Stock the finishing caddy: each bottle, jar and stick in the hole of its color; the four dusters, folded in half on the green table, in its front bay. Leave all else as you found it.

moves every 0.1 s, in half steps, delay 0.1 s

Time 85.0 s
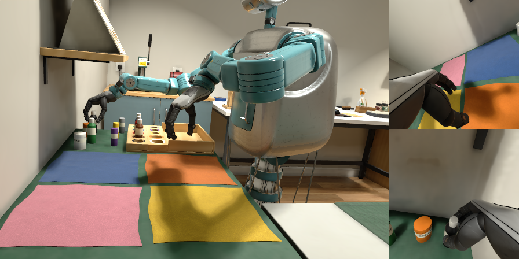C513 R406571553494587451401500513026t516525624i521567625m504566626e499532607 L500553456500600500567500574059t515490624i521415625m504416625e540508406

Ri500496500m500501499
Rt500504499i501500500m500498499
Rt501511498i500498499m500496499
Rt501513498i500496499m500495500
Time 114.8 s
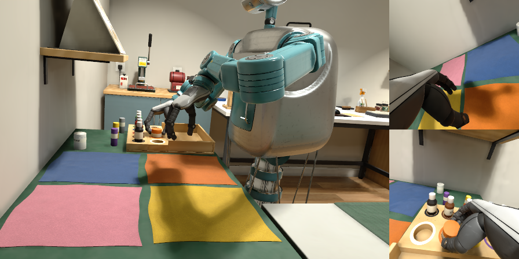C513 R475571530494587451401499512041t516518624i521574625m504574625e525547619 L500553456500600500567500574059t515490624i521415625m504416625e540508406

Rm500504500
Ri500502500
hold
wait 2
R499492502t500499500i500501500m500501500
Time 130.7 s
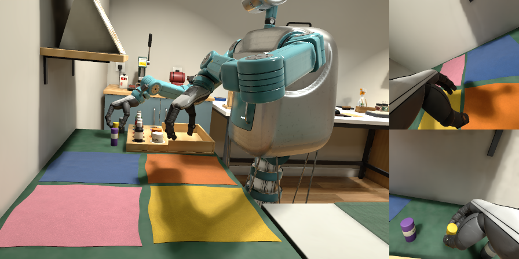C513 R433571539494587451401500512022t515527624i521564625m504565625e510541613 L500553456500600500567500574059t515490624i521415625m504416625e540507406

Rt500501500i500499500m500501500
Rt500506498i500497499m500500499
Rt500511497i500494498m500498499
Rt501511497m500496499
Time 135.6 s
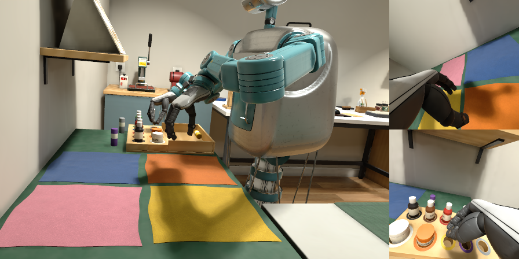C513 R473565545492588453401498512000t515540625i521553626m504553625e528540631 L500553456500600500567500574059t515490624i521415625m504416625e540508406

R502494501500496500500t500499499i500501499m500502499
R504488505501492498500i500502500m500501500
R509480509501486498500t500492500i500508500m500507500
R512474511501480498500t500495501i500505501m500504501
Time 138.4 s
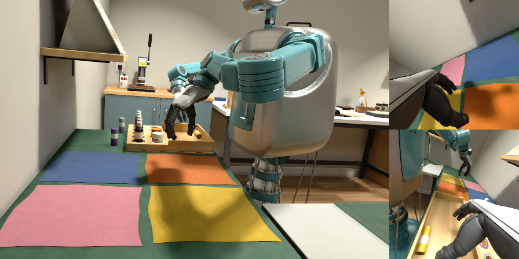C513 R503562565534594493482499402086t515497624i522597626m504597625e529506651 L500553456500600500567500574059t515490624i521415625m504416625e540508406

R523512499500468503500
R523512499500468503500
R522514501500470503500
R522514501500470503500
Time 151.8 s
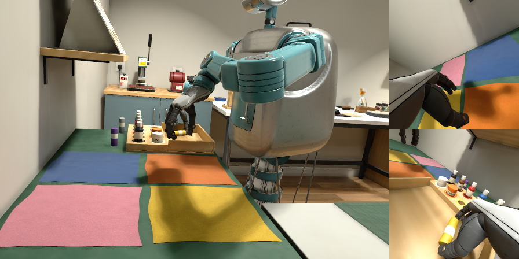C513 R495579561517595474416500445042t515506624i515582625m506544563e536515651 L500553456500600500567500574059t515490624i521415625m504416625e540508406

R500506500
R499504502
R500500500
hold
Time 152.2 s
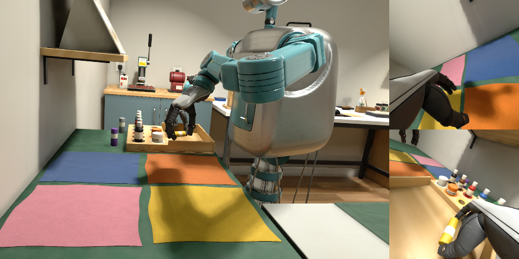C513 R495580561517595474416500445042t516506624i515582625m506544563e536515651 L500553456500600500567500574059t515490624i521415625m504416625e540508406

R500500500
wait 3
Rt499506500i501494500
Rt500502500i500498500
Rt500499500i500501500
Rt500499500i500501500
Rt500498500i500502500
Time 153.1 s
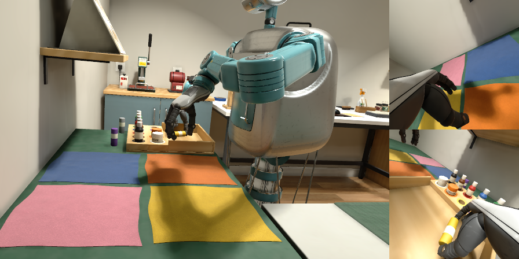C513 R495580561517595474416500445044t515505624i515584625m506544563e536515651 L500553456500600500567500574059t515490624i521415625m504416625e540508406

Rt500497500i500502500
Rt500493500i500508500m500499502
Ri500509500m500499506
Rt500498500
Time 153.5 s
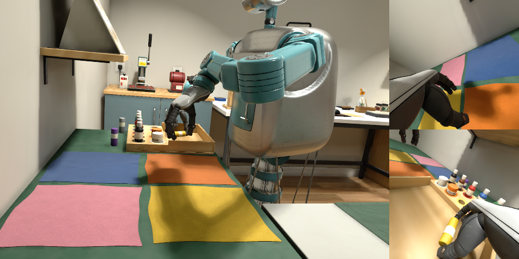C513 R495580561517595474416500445049t515502624i515588625m506544563e536515651 L500553456500600500567500574059t515490624i521415625m504416625e540508406

Rm500500506
Rm500500506
hold
hold
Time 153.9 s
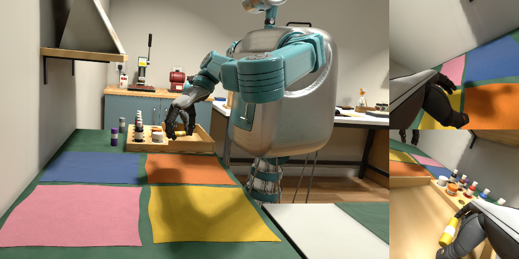C513 R495580561517595474416500445054t515499624i515594625m506543571e536515651 L500553456500600500567500574059t515490624i521415625m504416625e540508406

R499492502500496500500
R499484502502494501500
R499474502505490503500
R502470501507484505500
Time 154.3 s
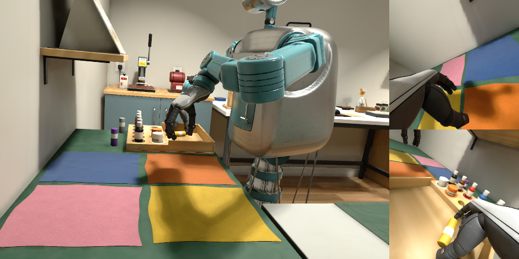C513 R494578561517595475418500443054t515499624i515594625m506543574e535514651 L500553456500600500567500574059t515490624i521415625m504416625e540508406

R502474501504480508500
R502482501503478510500
R502490501502474511500
R504496501502470514500
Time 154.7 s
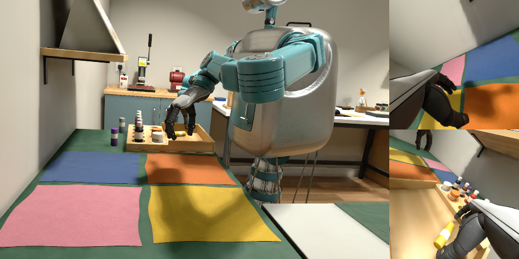C513 R495573562515597481426498433054t515499624i515594625m506543574e534509652 L500553456500600500567500574059t515490624i521415625m504416625e540508406

R504498501502470514500
R504498501502470514500
R504498501502468514500
R504498501501468516500
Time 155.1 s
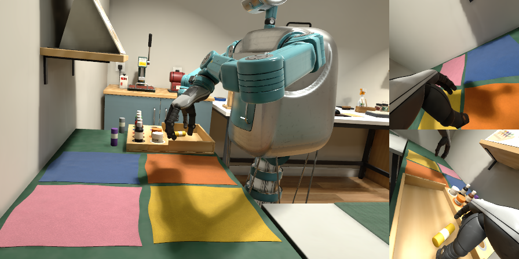C513 R495572562508599485443492418054t515499624i515594625m506543574e533506653 L500553456500600500567500574059t515490624i521415625m504416625e540508406

R506498502501468516500
R504498501502468514500
R504498501504468515500
R504498501504468515500
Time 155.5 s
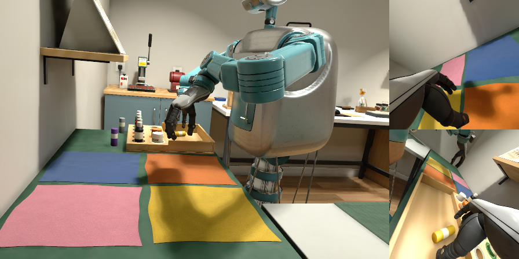C513 R496572562501599488465489407054t515499624i515594625m506543574e532505653 L500553456500600500567500574059t515490624i521415625m504416625e540508406

R506498502502468514500
R506500502502468514500
R506500502501468516500
R504498501501468516500
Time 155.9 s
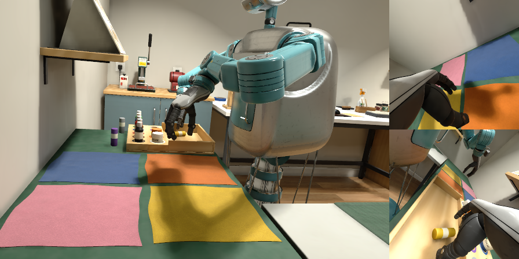C513 R497571563493599489489488401054t515499624i515594625m506543574e531504653 L500553456500600500567500574059t515490624i521415625m504416625e540508406

R503498502502468514500
R503498502504468515500
R505498503503468517500
R506498502501468516500
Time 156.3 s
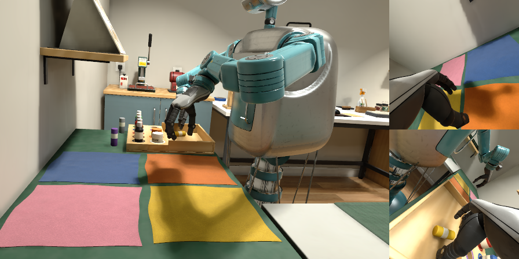C513 R497571563484598488514490402054t515499624i515594625m506543574e531505652 L500553456500600500567500574059t515490624i521415625m504416625e540508406

R506498502502468514500
R503498502502468514500
R503500502502472514500
R503500502502476511500
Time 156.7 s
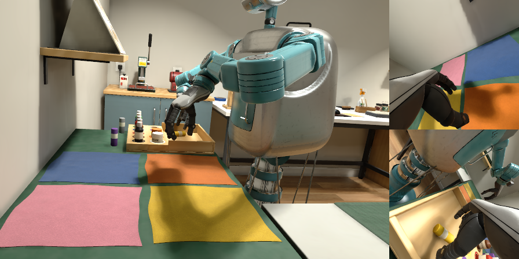C513 R498570563477596484538494408054t515499624i515594625m506543574e530505652 L500553456500600500567500574059t515490624i521415625m504416625e540508406

R503500502501480508500
R502498501503484507500
R502500501501490506500
R500500500500494503500
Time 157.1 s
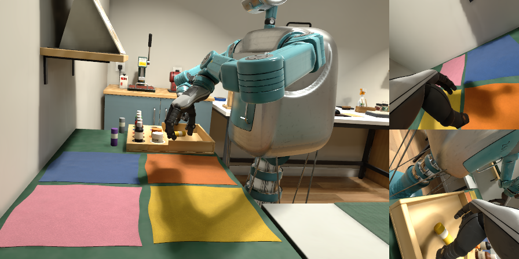C513 R499570564472594482552499415054t515499624i515594625m506543574e530506652 L500553456500600500567500574059t515490624i521415625m504416625e540508406

hold
R500500500500498500500
hold
hold
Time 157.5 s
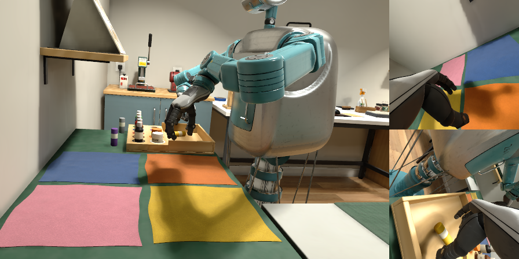C513 R499570564472594481555500416054t515499624i515594625m506543574e530507651 L500553456500600500567500574059t515490624i521415625m504416625e540508406

hold
Rt500499500i501502500m500500504
Rt500495500i503506500m499503520
Rt500491499i505507500m498523542
Rt500490499i505506500m498555545
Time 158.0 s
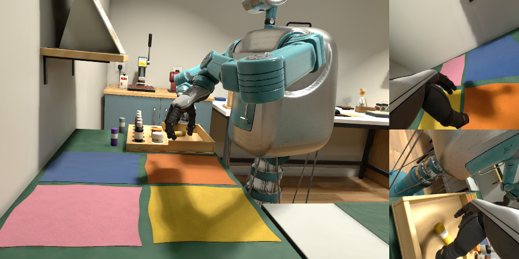C513 R499570564472594481555499416060t515496624i517599625m506544588e530506651 L500553456500600500567500574059t515490624i521415625m504416625e540508406

Ri503506499m499552528
Rm500535508
Rm500518500
hold
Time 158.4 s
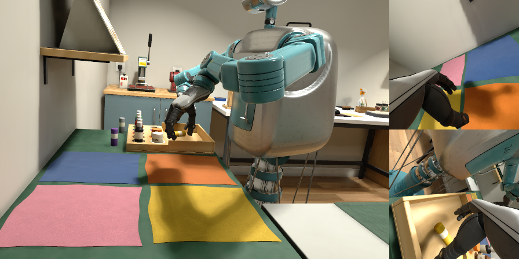C513 R499570564472594481555499416096t515488623i521605624m504599626e530506651 L500553456500600500567500574059t515490624i521415625m504416625e540508406

hold
R501502498t500506502i500498501m500498500
R501506498t500508501i500493501m500492499
R501510498t500513501i500489501m500489500
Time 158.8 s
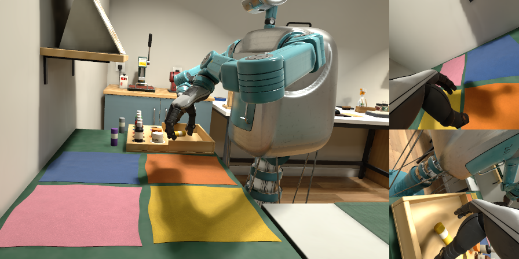C513 R499571564472594481555499416096t515491624i521604625m504604626e530507651 L500553456500600500567500574059t515490624i521415625m504416625e540508406

R500512497t500512500i501487500m500488500
R500512497t500511500i501489500m500488500
R501512498t500512500i500489500m500488500
R500512500t500512500i500488500m500488500
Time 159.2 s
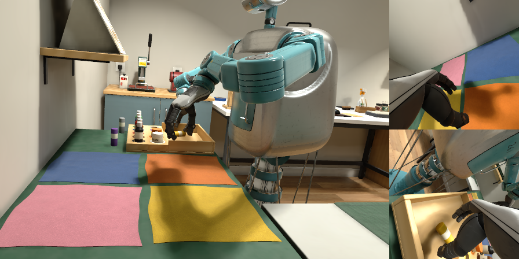C513 R499573563472594481555500416068t515506625i521588625m504589625e529508651 L500553456500600500567500574059t515490624i521415625m504416625e540508406

R500510500t500502500i500499500m500499500
R500510500t500506500i500497500m500499500
R500510500t500502500i500496500m500495500
R500508500t500503500i500495500m500495500
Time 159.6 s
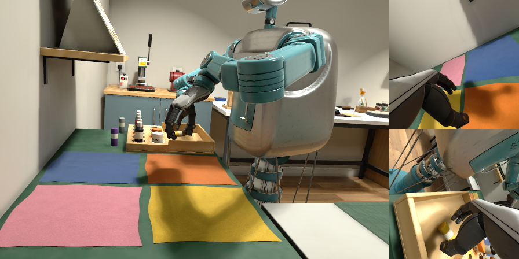C513 R499575563472594481555499416053t515514625i521582626m504583625e530510650 L500553456500600500567500574059t515490624i521415625m504416625e540508406

R500508500t500502500i500496500m500495500
R500510500t500504500m500499500
R500510500t500501500m500498500
R500508500
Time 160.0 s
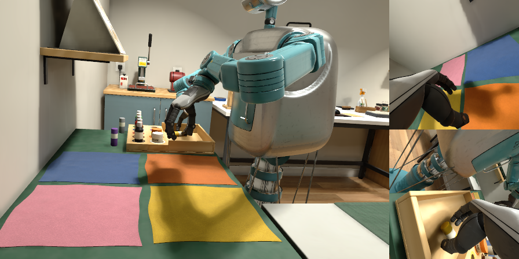C513 R499577563472594481555500416045t515517625i521577626m504578625e530511650 L500553456500600500567500574059t515490624i521415625m504416625e540508406

R500508500t500500499
R500508500
hold
R500502500t500500501
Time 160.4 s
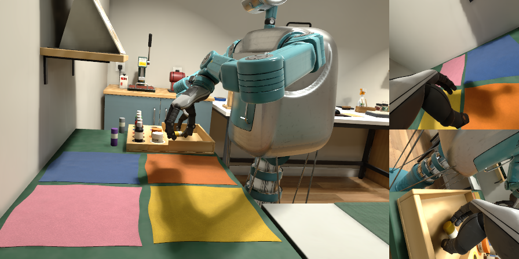C513 R499579563472594481555499416044t515518624i521576626m504576625e530512650 L500553456500600500567500574059t515490624i521415625m504416625e540508406

Rt500500501
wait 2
Rt500503500i500497500m500497500
Rt500506500i500495500m500495500
Ri500494500m500495500
Rt500505500i500494500m500495500
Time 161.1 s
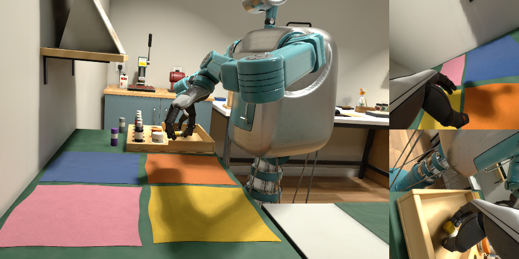C513 R499579563472594481555499416037t515521625i521573626m504573625e530512650 L500553456500600500567500574059t515490624i521415625m504416625e540508406

Rt500505500i500494500m500495500
Rt500505500i500494500m500495500
Rt500505500i500493500m500495500
Rt500505500i500493500m500495500
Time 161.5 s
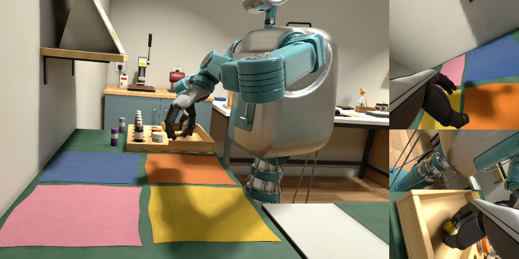C513 R499579563472594481555499416025t515527625i521567626m504567625e530512650 L500553456500600500567500574059t515490624i521415625m504416625e540508406

Rt500505500i500493500m500495500
Rt500501499i500496499m500499499
Rt500506498i500495498m500499499
Rt500510497i500493498m500498499
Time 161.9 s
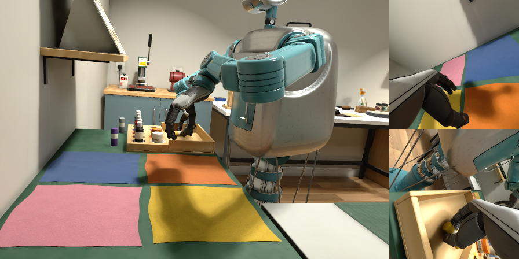C513 R499579563472594481555499416021t515528625i521564626m504564625e530512650 L500553456500600500567500574059t515490624i521415625m504416625e540508406

hold
Rt501508498i500494498
R500502500t501509498m500497499
hold
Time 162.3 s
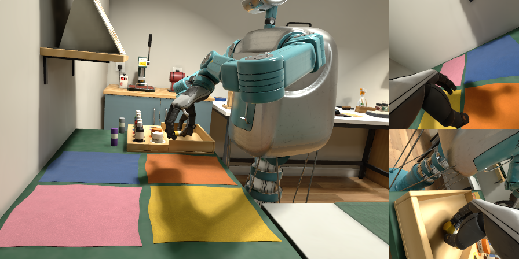C513 R499579563472594481555499416019t515529624i521563626m504564625e530512650 L500553456500600500567500574059t515490624i521415625m504416625e540508406

Rt501506499i500496499m500498499
R500500500t501508498i500495499
R500492500t501509498m500498499
R498480499t501508498
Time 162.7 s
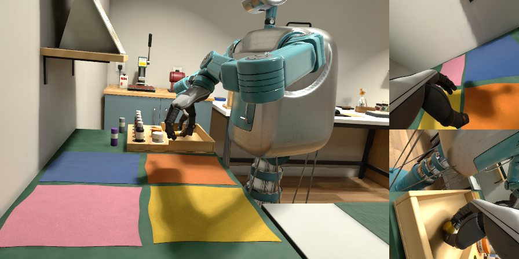C513 R499579563472594481555499416020t515529625i521563626m504564625e530512650 L500553456500600500567500574059t515490624i521415625m504416625e540508406

R496468499500502500500t501507499
R494464498501504498500
R492470497502508494500
R489476495504514488500
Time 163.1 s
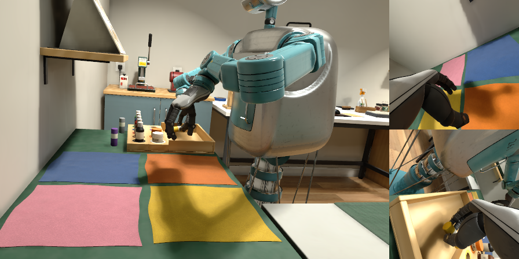C513 R498572563472594482553499415020t516529625i521563626m504564625e529509650 L500553456500600500567500574059t515490624i521415625m504416625e540508406

R487482494505518486500
R489486492506520485500
R489488492506520485500
R487488494506520485500
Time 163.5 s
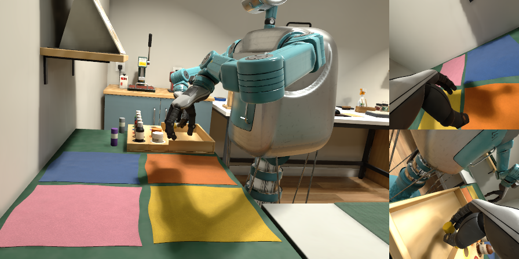C513 R496569562481598489541498409020t516529625i522563626m504564625e527511649 L500553456500600500567500574059t515490624i521415625m504416625e540508406

R487486494506522485500
R487486494506522485500
R489488495506520485500
R486488495506520485500
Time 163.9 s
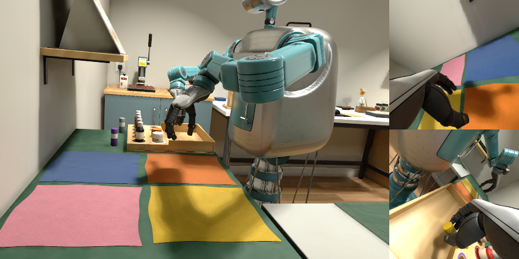C513 R494566561491599496526498403020t516529625i522563626m504564625e524513647 L500553456500600500567500574059t515490624i521415625m504416625e540508406

R487488494504520483500
R487490494501520481500
R489494495498520482500
R489494495496520482500
